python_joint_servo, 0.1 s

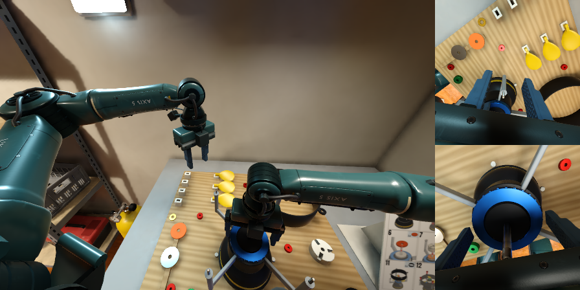R joints 89 13 -97 111 -94 84 89, 333 20 157, 0 0 -100, 17 -99 0, 110. L joints 108 51 -95 108 -77 95 119, 429 219 290, 0 0 -100, 88 -47 0, 46. Torso joints 432. Base. Camera 113 32 581, 79 30 -54, 35 -94 0
right.servo_j([1.550, 0.225, -1.689, 1.938, -1.635, 1.460, 1.548])
right.gripper.move(0.110)
left.servo_j([1.880, 0.897, -1.664, 1.888, -1.342, 1.652, 2.072])
left.gripper.move(0.046)
torso.move(0.432)
base.move(0.000, 0.000, 0.000)

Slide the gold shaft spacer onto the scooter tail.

right.servo_j([1.555, 0.225, -1.695, 1.936, -1.630, 1.454, 1.050])
